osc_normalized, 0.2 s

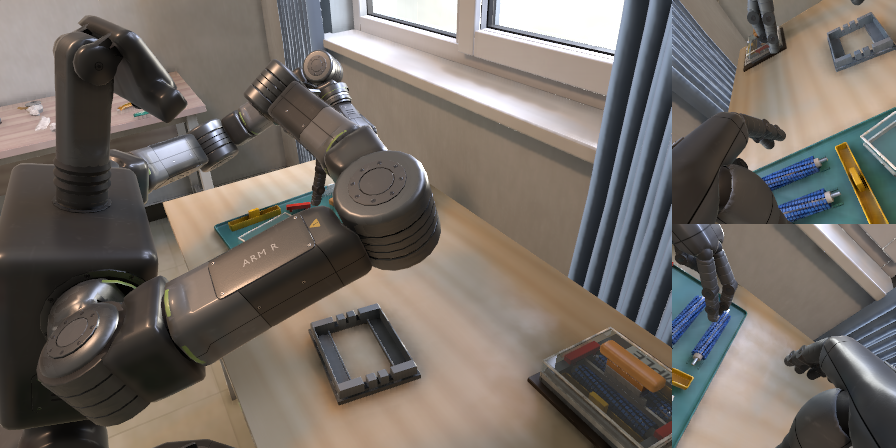R 502 43 183, 0 0 -100, 100 0 0, 96, tips 15 -12 123, 21 106 124, 4 106 125, -13 107 122, -28 104 102. L 584 214 123, -11 -12 -99, -22 97 -9, 96, tips 15 12 123, 24 -105 124, 6 -106 125, -10 -40 66, -22 -39 60. Base. Camera 199 -673 600, 30 79 -53, 91 -41 -9

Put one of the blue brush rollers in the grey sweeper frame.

[0.000, 0.000, 0.000, 0.000, 0.000, 0.000, -1.00, 0.000, 0.000, 0.000, 0.000, 0.000, 0.000, 0.000, 0.000, 0.000, 0.000, 0.000, 0.000, 0.000, 0.000, 0.000, 0.108, -0.037, -0.005, 0.068, -0.056, -0.064, -1.00, 0.000, 0.000, 0.000, 0.000, 0.000, 0.000, 0.000, 0.000, 0.000, 0.000, 0.000, 0.000, 0.000, 0.000, 0.000, 0.000, 0.000, 0.000]
